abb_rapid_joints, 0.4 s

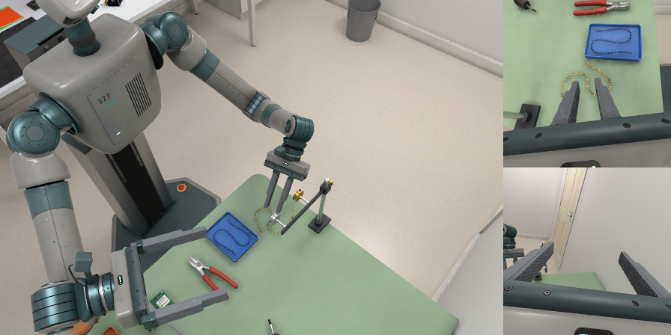R joints 44 31 11 113 -94 82 -26, 645 -258 456, 58 80 -11, 81 -56 18, 128. L joints 27 23 -21 111 -112 96 -40, 554 90 56, 6 -65 -76, -100 -10 0, 30. Torso joints 709. Camera 884 -409 1118, -36 45 -82, 82 57 -5
T_ROB_R: MoveAbsJ [43.7,30.8,11.1,113.4,-93.8,81.9,-25.7], vmax, fine, tool0;
T_ROB_R: g_MoveTo 128.0;
T_ROB_L: MoveAbsJ [26.9,23.4,-20.6,110.7,-112.3,95.6,-40.5], vmax, fine, tool0;
T_ROB_L: g_MoveTo 29.8;
Set_torso [709.3];

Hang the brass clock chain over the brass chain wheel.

T_ROB_L: MoveAbsJ [26.2,22.6,-21.1,110.5,-114.0,94.4,-40.2], vmax, fine, tool0;
T_ROB_L: g_MoveTo 23.8;
